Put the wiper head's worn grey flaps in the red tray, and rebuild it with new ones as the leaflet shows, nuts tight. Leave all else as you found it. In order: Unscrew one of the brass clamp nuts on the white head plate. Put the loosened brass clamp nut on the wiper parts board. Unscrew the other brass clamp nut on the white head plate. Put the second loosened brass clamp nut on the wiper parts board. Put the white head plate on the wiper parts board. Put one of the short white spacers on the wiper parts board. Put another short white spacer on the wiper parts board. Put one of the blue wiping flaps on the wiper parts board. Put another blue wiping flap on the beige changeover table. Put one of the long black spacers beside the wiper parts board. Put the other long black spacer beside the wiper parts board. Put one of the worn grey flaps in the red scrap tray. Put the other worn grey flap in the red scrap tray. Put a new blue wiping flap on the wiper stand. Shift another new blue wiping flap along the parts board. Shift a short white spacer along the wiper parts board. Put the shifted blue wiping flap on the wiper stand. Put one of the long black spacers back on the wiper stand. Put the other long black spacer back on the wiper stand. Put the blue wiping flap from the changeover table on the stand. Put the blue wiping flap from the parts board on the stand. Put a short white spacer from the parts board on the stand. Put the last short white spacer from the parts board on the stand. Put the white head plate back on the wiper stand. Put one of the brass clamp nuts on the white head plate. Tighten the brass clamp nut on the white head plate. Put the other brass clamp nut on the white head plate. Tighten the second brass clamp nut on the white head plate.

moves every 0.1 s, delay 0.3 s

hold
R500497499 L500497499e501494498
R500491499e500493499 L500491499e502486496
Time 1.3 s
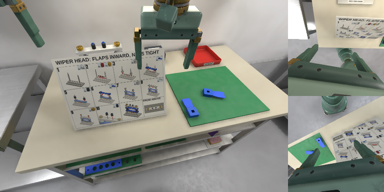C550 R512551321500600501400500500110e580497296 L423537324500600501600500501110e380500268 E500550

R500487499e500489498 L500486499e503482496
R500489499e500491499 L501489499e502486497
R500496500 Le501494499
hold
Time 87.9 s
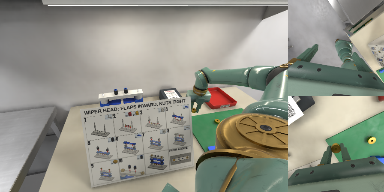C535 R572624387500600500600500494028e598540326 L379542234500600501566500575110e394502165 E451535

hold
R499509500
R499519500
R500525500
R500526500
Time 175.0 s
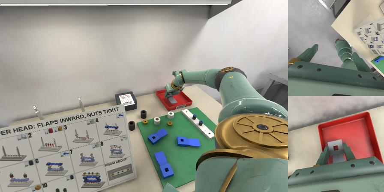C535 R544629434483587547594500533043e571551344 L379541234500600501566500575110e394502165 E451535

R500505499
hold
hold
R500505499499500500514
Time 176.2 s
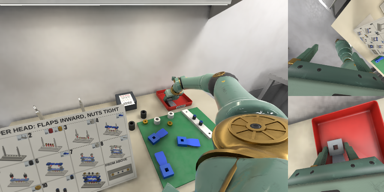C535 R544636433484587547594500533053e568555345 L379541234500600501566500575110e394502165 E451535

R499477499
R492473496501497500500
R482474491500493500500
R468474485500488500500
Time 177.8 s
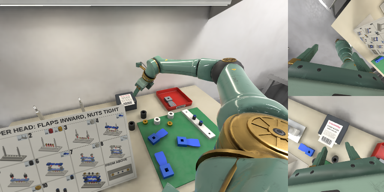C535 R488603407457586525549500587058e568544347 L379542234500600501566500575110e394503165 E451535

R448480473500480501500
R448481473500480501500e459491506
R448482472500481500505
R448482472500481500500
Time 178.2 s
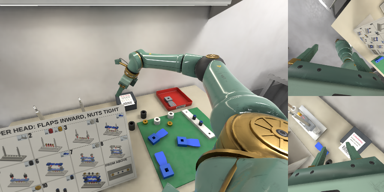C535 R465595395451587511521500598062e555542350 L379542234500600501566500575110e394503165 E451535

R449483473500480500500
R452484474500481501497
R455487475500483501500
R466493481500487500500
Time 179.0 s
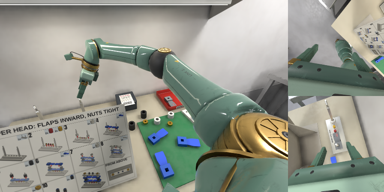C535 R425583374453587484469500595064e515537348 L379541234500600501566500575110e394502165 E451535

hold
R501499500
hold
hold
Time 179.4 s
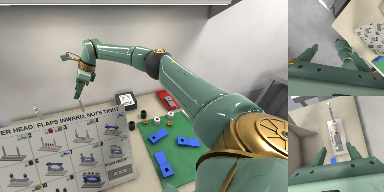C535 R423583373453586483467500594064e512537347 L379541234500600501566500575110e394502165 E451535

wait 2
R500510500
R500522501
R500533501
R500540501
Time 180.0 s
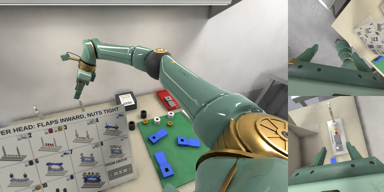C535 R423583373452586483467500594064e512538347 L379541234500600501566500575110e394502165 E451535

R500543501
R500543501
R500541500
R501537500
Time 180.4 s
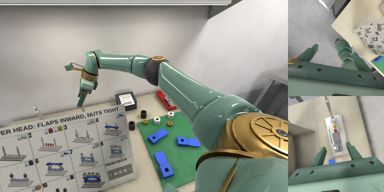C535 R423596374453586483467500594064e511544347 L379541234500600501566500575110e394502165 E451535

R501528500
R500519499
R500509500
hold
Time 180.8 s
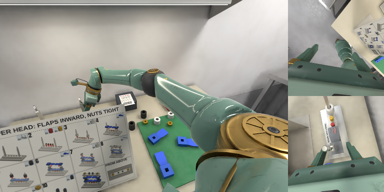C535 R423616374453586483466500594064e508555344 L379541234500600501566500575110e394502165 E451535

hold
R500500499500500500460
R500500499500500500460
R500500499500500500460
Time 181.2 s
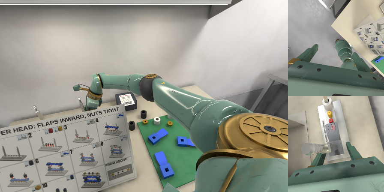C535 R423619374453586483466500594064e507556344 L379541234500600501566500575110e394502165 E451535

R501499501500500500490
R501499501500500500490
R500499501500500500490
hold
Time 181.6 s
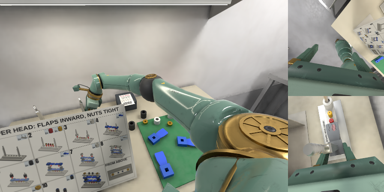C535 R423620374453586483466500594043e507556344 L379541234500600501566500575110e394502165 E451535

hold
hold
hold
R500486501
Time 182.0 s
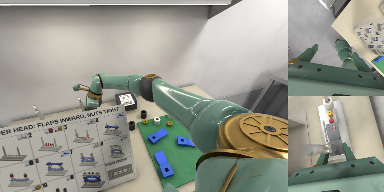C535 R423620374453586483466501594043e507556343 L379541234500600501566500575110e394502165 E451535

R501472501
R501459501501500500500
R501451501
R500447500
R500448500
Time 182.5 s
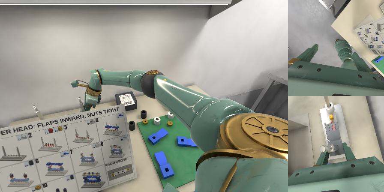C535 R423612374453587483466500594043e508553345 L379541234500600501566500575110e394502165 E451535

R501450501500501500500
R504454503500503500500
R513467508500509500500
R524483515500517500500
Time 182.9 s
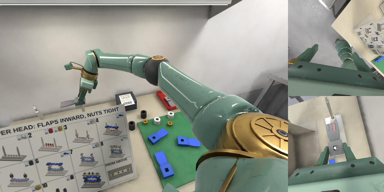C535 R423588374453587484467500594043e511540347 L379541234500600501566500575110e394502165 E451535

R537503524500526500500
R546517530500533500500
R550527531499535500500
R550531531499535500500
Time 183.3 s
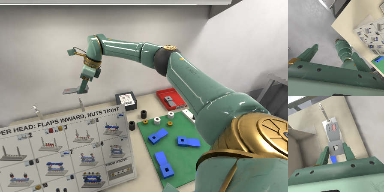C535 R430579379451587493485500599043e519535349 L379541234500600501566499575110e394502165 E451535

R549534531500535500500
R549535530500535499500e530506498
R548533529500534500500
R544530526500531500500
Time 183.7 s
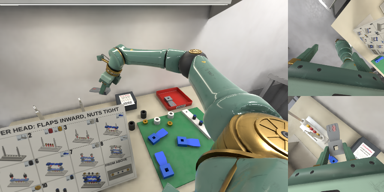C535 R454593394455586522543500590043e544540352 L379541234500600501566500575110e394502165 E451535

R536524520500525500500
R525515514500517500500
R512506507500509500500
R504501502
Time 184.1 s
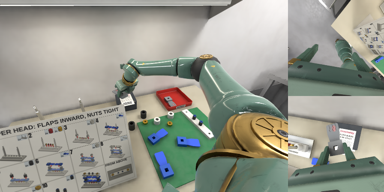C535 R472606405467587538576500566043e551543351 L379541234500600501566500575110e393503165 E451535

hold
hold
B499499500
B497495500
B495491500
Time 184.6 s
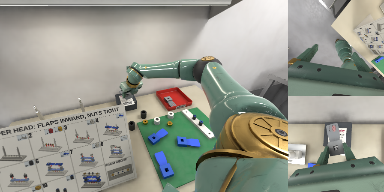C535 R476609407472586541583500556043e553544351 L379542234500600501566500575110e394503165 E451535

R502500500500500500500 B493486500
B490481500
B487477500
B485473500
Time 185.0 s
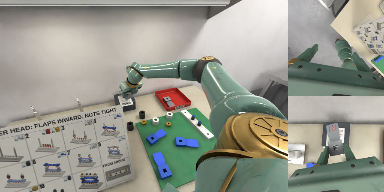C535 R476608407472587541583500556043e554544351 L379542234500600501566499575110e394503165 E451535

B483469500
R501499500 B481465500
B480463500
B479461500
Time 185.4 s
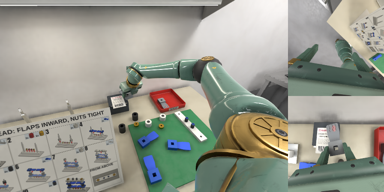C535 R476609407472587541583500556043e552544350 L379542234500600501566499575110e392503164 E451535

B477459500
B476457500
B477457500
B477457500
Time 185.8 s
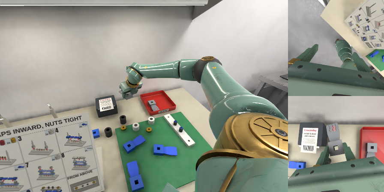C535 R476609407472587541583500556043e551544350 L379542234500600501566500575110e391503164 E451535

B477458500
B478460500
B479461500
B480463500
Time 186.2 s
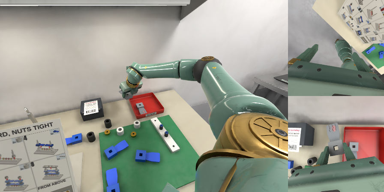C535 R476609407472587541583500556043e551544349 L379541234500600501566500575110e391502164 E451535

B481466500
B483470500
B485474500
B488478500
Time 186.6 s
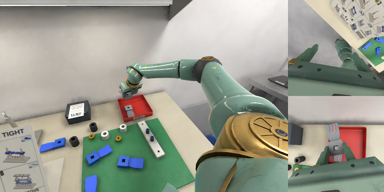C535 R476609407472587541583500556043e553544350 L379541234500600501566500575110e393502164 E451535

B491482500
B493487500
B495492500
hold
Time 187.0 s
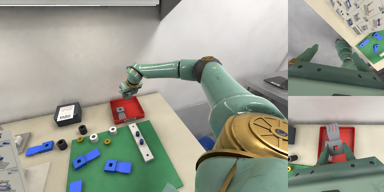C535 R476608407472587541583500556043e552544350 L379541234500600501566500575110e392503164 E451535

hold
hold
hold
hold
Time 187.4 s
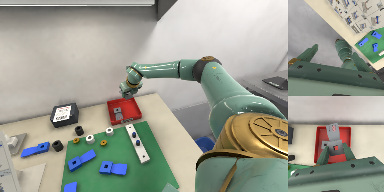C535 R476608407472587541583500556043e553544351 L379541234500600501566500575110e393503165 E451535

hold
hold
hold
hold
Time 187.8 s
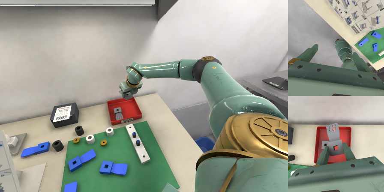C535 R476609407472587541583500556043e553544350 L379541234500600501566500575110e393503165 E451535

hold
R502510501
R503520503
R502523503
R501519501
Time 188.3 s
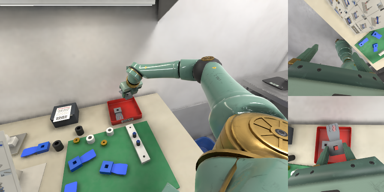C535 R476609407472587541583500556043e553544350 L379541234500600501566500575110e393503165 E451535

R501511499
R501503499
hold
hold
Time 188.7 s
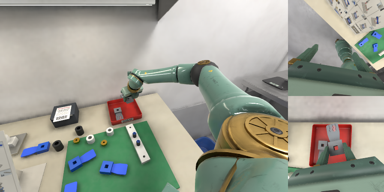C535 R477618408472587541583500556043e552548350 L379541234500600501566500575110e394503164 E451535

hold
R501511500
R502523499
R502532499
R501533500
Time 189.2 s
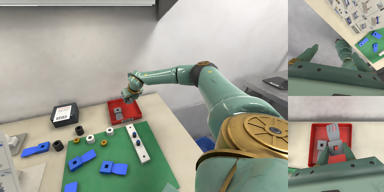C535 R477619408472587541583500556043e552548351 L379541234500600501566500575110e394503165 E451535

R500527500
R501518499500501500500
R501508499
R501502500
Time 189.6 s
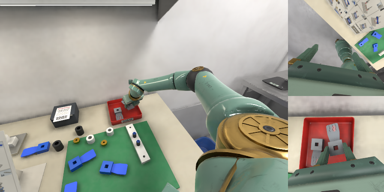C535 R478631408472587541582500557043e549554350 L379541234500600501566500575110e394503165 E451535

hold
hold
R501502500499500500514
R501502500499500500510
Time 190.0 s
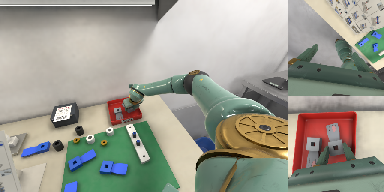C535 R478635409472586542583500556043e547556350 L379542234500600501566500575110e393503165 E451535

hold
R500499499
hold
hold
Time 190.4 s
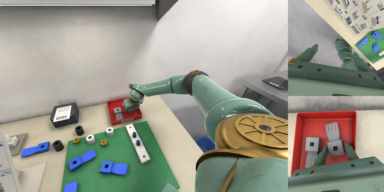C535 R478636408472587541583500556053e547556350 L379542234500600501566500575110e394503164 E451535

hold
R500488500
R499477499
R489472496
R476472492500501500500
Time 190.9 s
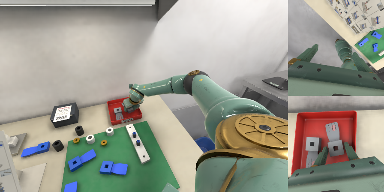C535 R478636408472587541583500556053e547556350 L379541234500600501566500575110e394503165 E451535

R464469487e478485504
R457465484500502499500
R454464481500502499500
R454466479500502500500
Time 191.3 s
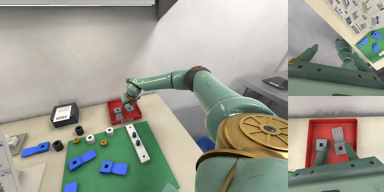C535 R471624406472586542583500555053e544550351 L379541234500600501566500575110e393503165 E451535

R454467477500502500500
R454468475500502500504
R455468473500503500500
R457468470500503500500
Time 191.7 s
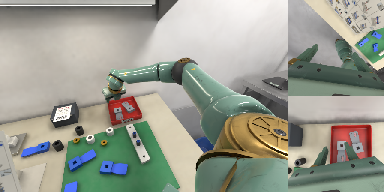C535 R453610399473587542585500553053e534545352 L379541234500600501566500575110e394502165 E451535

R459468467500503500500
R461470463500503500500
R465472459500503500500
R468473456500503500504
